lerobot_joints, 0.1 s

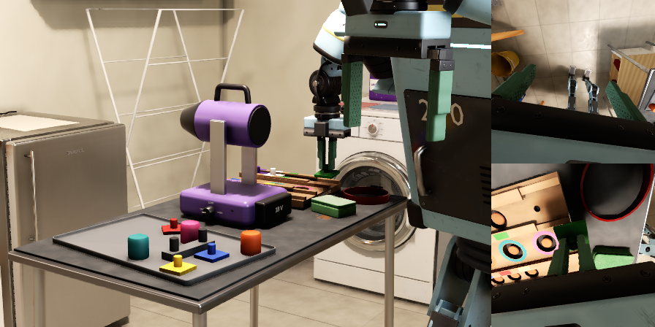R joints 61 143 -131 106 -40 26 73, -171 -614 91, 0 3 -100, -37 93 3, 15. L joints 109 33 -67 83 -90 115 -130, 526 215 360, 0 0 -100, 0 -100 0, 110. Torso joints 484. Base. Camera 1165 781 483, -60 -78 -20, -79 61 0
{"right_j1.pos": 61.5, "right_j2.pos": 142.8, "right_j3.pos": -131.2, "right_j4.pos": 105.9, "right_j5.pos": -39.7, "right_j6.pos": 25.9, "right_j7.pos": 72.7, "right_grip.pos": 13, "left_j1.pos": 108.9, "left_j2.pos": 33.1, "left_j3.pos": -67.3, "left_j4.pos": 82.9, "left_j5.pos": -90.2, "left_j6.pos": 114.6, "left_j7.pos": -129.7, "left_grip.pos": 100, "t1.pos": 484.1, "forward.pos": 0.0, "left.pos": 0.0, "turn_left.pos": 0.0}

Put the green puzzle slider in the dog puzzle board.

{"right_j1.pos": 66.4, "right_j2.pos": 142.2, "right_j3.pos": -132.9, "right_j4.pos": 96.8, "right_j5.pos": -38.9, "right_j6.pos": 29.7, "right_j7.pos": 68.6, "right_grip.pos": 8, "left_j1.pos": 108.9, "left_j2.pos": 33.1, "left_j3.pos": -67.4, "left_j4.pos": 82.7, "left_j5.pos": -90.3, "left_j6.pos": 114.5, "left_j7.pos": -129.8, "left_grip.pos": 100, "t1.pos": 484.2, "forward.pos": 0.0, "left.pos": 0.1, "turn_left.pos": 0.0}
